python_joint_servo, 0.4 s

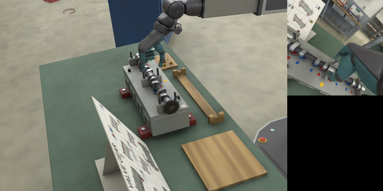R joints 0 97 204 1 -60 3, 841 19 182, 0 5 -100, 100 -4 0, 30, tips 15 14 121, 15 81 123, 6 36 87, -9 32 79, -18 32 71. Torso joints 626. Base. Camera 1156 1193 850, -19 -82 -55, -95 29 -12
arm.servo_j([0.004, 1.689, 0.204, 0.023, -1.042, 0.049])
arm.gripper.move(0.030)
arm.move_thumb(0.015, 0.014, 0.121)
arm.move_index(0.015, 0.081, 0.123)
arm.move_middle(0.006, 0.036, 0.087)
arm.move_ring(-0.009, 0.032, 0.079)
arm.move_little(-0.018, 0.032, 0.071)
torso.move(0.626)
base.move(0.000, 0.000, 0.000)

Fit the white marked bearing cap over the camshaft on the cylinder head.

arm.servo_j([0.009, 1.694, 0.205, 0.026, -1.047, 0.043])
arm.gripper.move(0.034)
arm.move_thumb(0.015, 0.010, 0.122)
arm.move_index(0.015, 0.086, 0.123)
arm.move_ring(-0.009, 0.031, 0.078)
arm.move_little(-0.017, 0.032, 0.071)
